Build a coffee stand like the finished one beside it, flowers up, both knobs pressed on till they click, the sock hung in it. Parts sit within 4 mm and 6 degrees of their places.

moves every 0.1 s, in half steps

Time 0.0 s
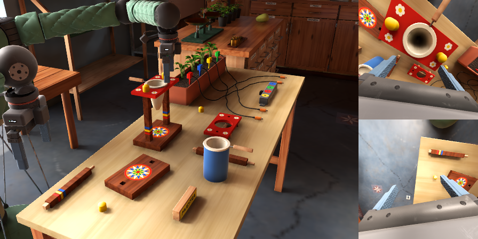C528 R414613424500600500510500600110e303578367 L491611550500600500510500600110e438571665

R498496502 L498498502
B502500500
L497496504 B507500500
B514500500
B520500500
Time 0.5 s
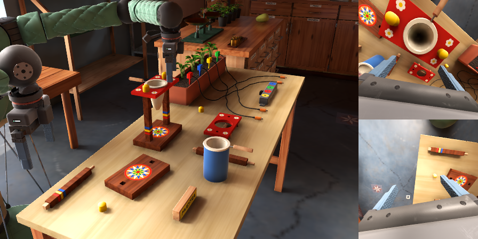C528 R416613424500600500510500600110e306577366 L493611550500600500510500599110e441571665

B525500500
B529500499
B530500499
B530500500
B527500500
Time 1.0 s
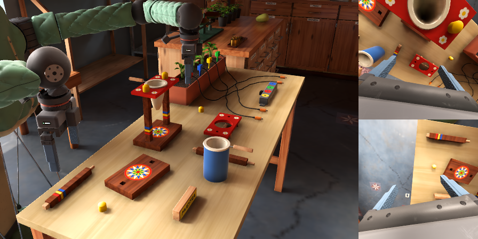C528 R434613422499600500510500600110e321578365 L511612548500600500510500599110e456571663

B525500500
B519500500
B512500500
B506500500
hold
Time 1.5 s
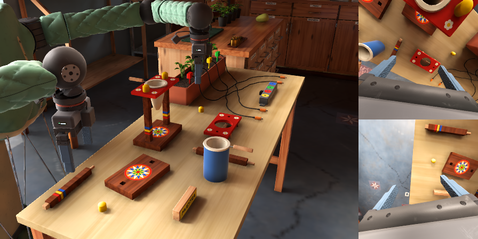C528 R441613421499600500510500600110e329578364 L518611547500600500510500599110e465570662

hold
hold
hold
R500508522498502500460 L493488515
R498518544496508497460 L480474531
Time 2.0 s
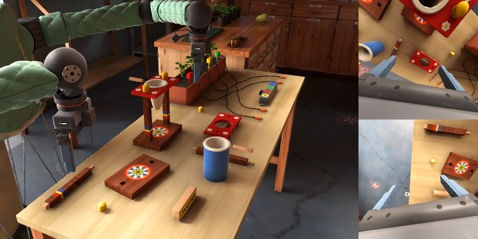C528 R441615424500600499511501599110e330577364 L517610549500600500510500599110e465570663

R498524565491522494460 L464460554
R501530575485536491460 L450456574
R500532577481546491473 L441464591e466492577
R502528567480548488500 L436480596e461498580
R503528562480550488500 L432490597e454506587
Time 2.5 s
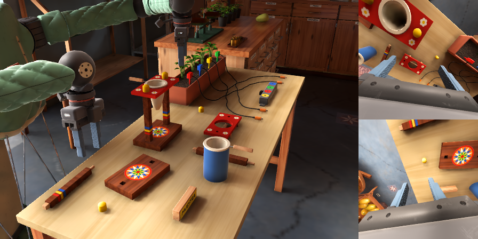C528 R441624443505598482548513587052e344571366 L502602571501600500510500599110e455567684

R502526559482550489500e593454523 L430500597e448514586
R503526564480552488500 L427506601e443520589
R503524564480552488500 L429510603e437520588
R499528563480550488500 L430514605e429516589
R493526560480550488500 L433512604
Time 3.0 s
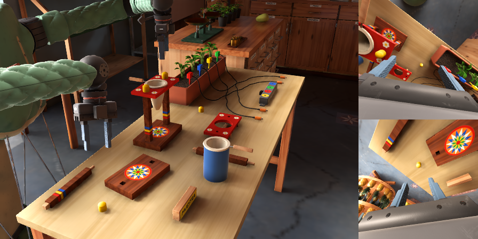C528 R442632459502592461584519551052e371559375 L483605599501600500510500599110e437571711

R483528558480550488500 L433510604
R474530556480552488500 L436510604
R464530550480550488500e600490557 L445510594
R457532545480550488500e591492557 L453508579
R450534542482552489500e582500553 L465504559
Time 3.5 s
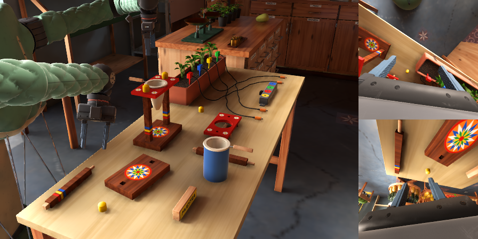C528 R433641474489583445599514502052e398554389 L468608624500600500510500599110e412576732

R448536539482552489500e576512552 L477502537
R449542534479550490500e574520552 L489498514
R450552530479548490500e569530547
R461560525485538491500e558540541
R468570519491528494500e546548529
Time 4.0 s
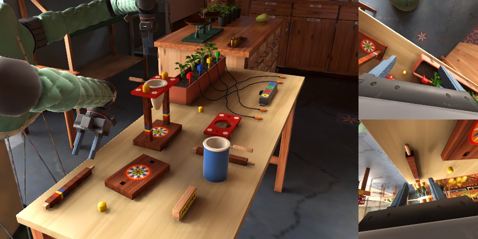C528 R421656482472575439592502460052e416560402 L466608627500600500510500599110e407577736

R482558509496514497500e529540517
R491542503
R498518500
R498504500500500498500
hold
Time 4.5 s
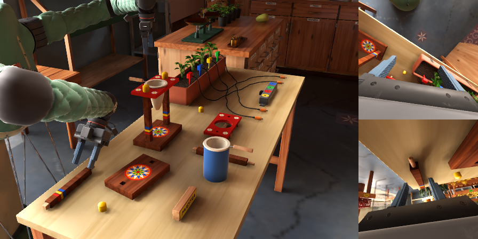C528 R419663483471574440590500456052e421566405 L466608627500600500510500599110e407577736

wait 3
R498496498 L496496497
L495494495
hold
hold
R498498498
hold
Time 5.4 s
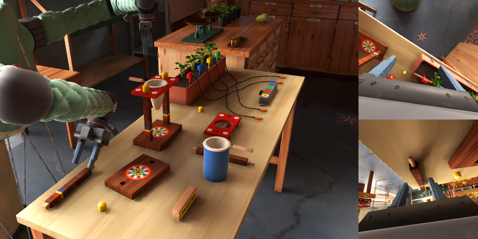C528 R419663483471574440590500456052e420566405 L466608627500600500510500599110e407577736

R496504497
R496516497
R496526497
R496534497
R496534497
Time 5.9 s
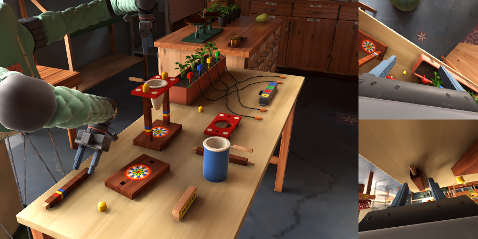C528 R419670483471574440590500456052e421570405 L466608627500600500510500599110e407577736

R496524497
R498514498
hold
hold
R498498500500500500460
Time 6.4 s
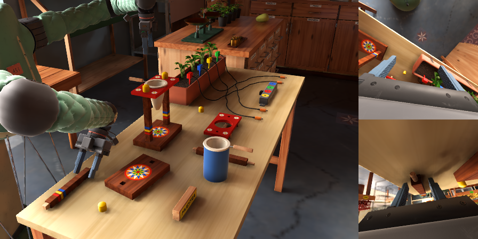C528 R419673483471574440590500456052e422573405 L466608627500600500510500599110e407577736

R498498500500500500460
R498498500500500500460
R498498498500500500460
R498498498500500500473
hold
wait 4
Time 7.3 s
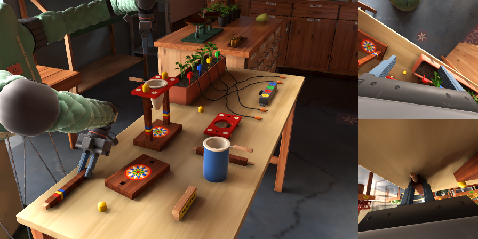C528 R419673483470574440590500456021e422573406 L466608627500600500510500599110e407577736

R498480500
R502460500504498501500e491474494
R512438502512492502500e477460484
R524422504521486506500e461456471
R531422508533478508500e445466456
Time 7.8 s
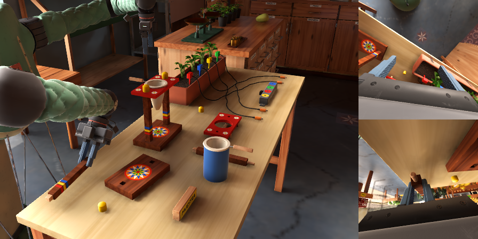C528 R422660484472579445592506462021e416565401 L466608627500600500510500599110e407577736

R535432508541474509500e439480453
R535440508543472510500e441490455
R537442511543470512500e448500460
R538442513545470512500e453504467
R538442513545470510500e458506472
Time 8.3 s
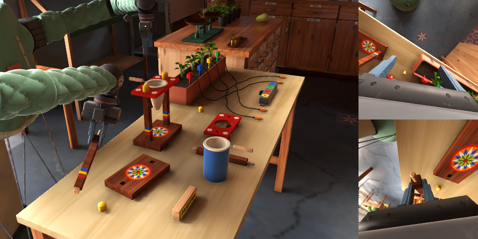C528 R433644487474593474597525495021e400561389 L466608627500600500510500599110e407577736

R539442511545470510500e464508475
R537442509543470510500
R537440509545470510500
R539440509545470512500
R540444505543472512500
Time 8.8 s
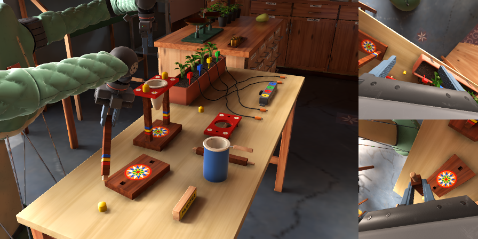C528 R444628490467594507589529534021e391564383 L466608627500600500510500599110e407577736

R542446504543472510500
R546454502543470510500e519518507
R552466503543472510500e530520514
R557478508543472510500e545530522
R563492513543470510500e557536531
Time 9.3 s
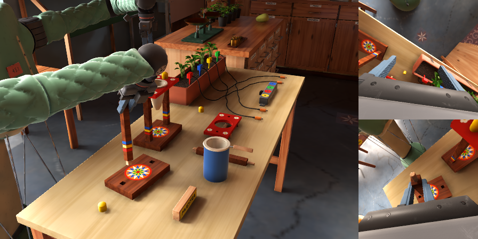C528 R458617492452581533573516567021e395570384 L466608627500600500510500599110e407576736

R567502520539472509500e570538541
R569510523535476508500e575538548
R554520518523484506500
R533526510512494502500
R513522504504498501500
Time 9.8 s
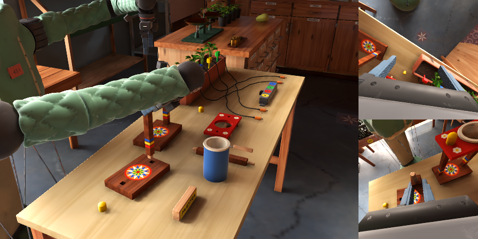C528 R475621497440567543559500581021e409579393 L466608627500600500510500599110e407577736

R502516500
R498508500
R498502498
hold
hold
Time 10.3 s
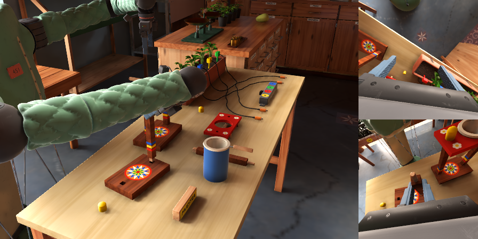C528 R475624497439567543558500581021e410580393 L466608627500600500510500599110e407577736

hold
R498498500
R498500500
R498504500
R498506500
R496508499
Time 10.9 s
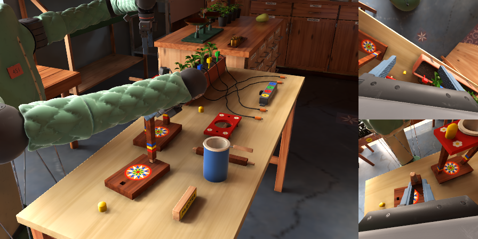C528 R476626497440567543558500581021e410581394 L466608627500600500510500599110e407577736

R496510499
R498510498
R498508498
R498508500
R498508500
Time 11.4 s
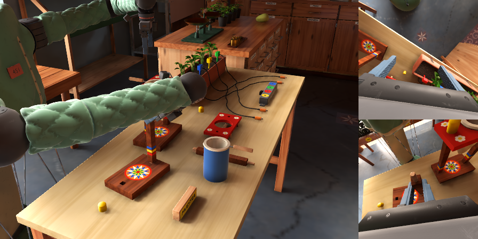C528 R475629497439567543558500581021e410582394 L466608627500600500510500599110e407577736

R498508498
R498506498
R496502499
R498498500
R498498498
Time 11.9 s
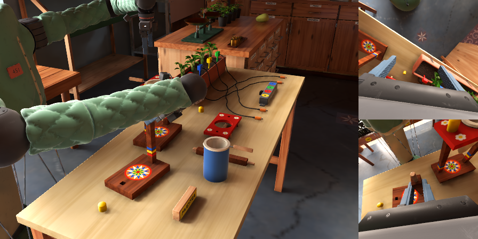C528 R476629497439567543558501581021e410583394 L466608627500600500510500599110e407577736

hold
hold
hold
hold
R498498500500500498537
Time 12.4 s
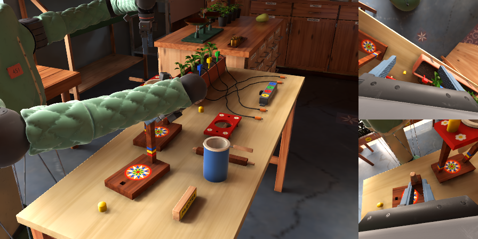C528 R476629497439567543558500581021e410583394 L466608627500600500510500599110e407577736

hold
hold
hold
hold
hold
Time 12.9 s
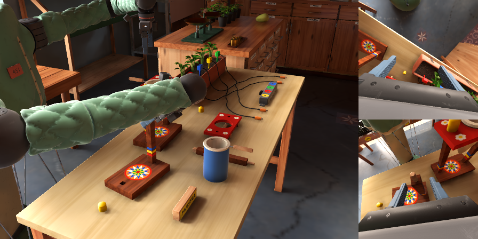C528 R476629497440567543558500581058e410583393 L466608627500600500510500599110e407577736

hold
hold
hold
R508484489
R524472482498502502500
R548472484493508505500
